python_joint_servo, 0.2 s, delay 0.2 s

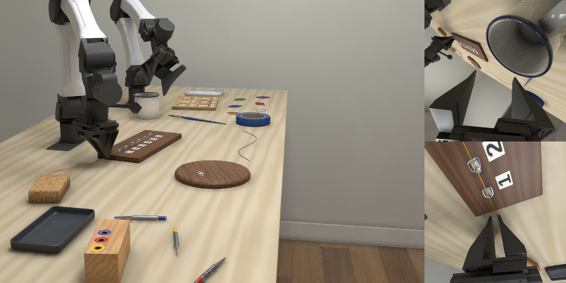R joints -50 1 126 53 96 60, 227 -469 22, -7 -7 -99, 94 -35 -4, 14. L joints 48 -29 144 13 76 30, 215 37 109, 33 -73 -60, 52 67 -52, 75. Camera 753 -1812 432, -18 95 -26, 98 19 1
right.servo_j([-0.878, 0.016, 2.198, 0.918, 1.671, 1.044])
right.gripper.move(0.014)
left.servo_j([0.829, -0.499, 2.520, 0.223, 1.321, 0.523])
left.gripper.move(0.075)

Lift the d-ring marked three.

right.servo_j([-0.803, -0.027, 2.128, 1.009, 1.730, 0.899])
right.gripper.move(0.024)
